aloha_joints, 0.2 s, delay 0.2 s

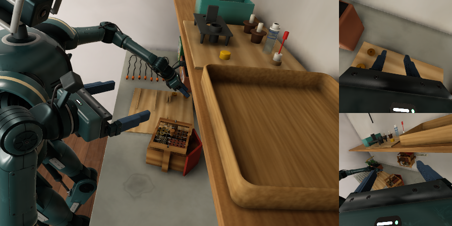R joints 22 54 49 128 -75 84 6, 341 -332 505, 78 62 -13, 61 -79 -7, 110. L joints 75 57 -94 87 -135 39 54, 632 347 103, 71 1 -70, 1 -100 0, 48. Torso joints 413. Base. Camera 352 -792 822, 14 79 -60, 99 -10 11
[1.312, 0.990, -1.644, 1.514, -2.351, 0.678, 0.950, 0.44, 0.383, 0.951, 0.864, 2.242, -1.303, 1.474, 0.099, 1.00, 0.413, 0.000, 0.000, 0.000]

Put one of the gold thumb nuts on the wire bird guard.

[1.271, 0.945, -1.625, 1.303, -2.379, 0.670, 1.041, 0.44, 0.382, 0.950, 0.864, 2.243, -1.303, 1.475, 0.098, 1.00, 0.413, 0.000, 0.000, 0.000]
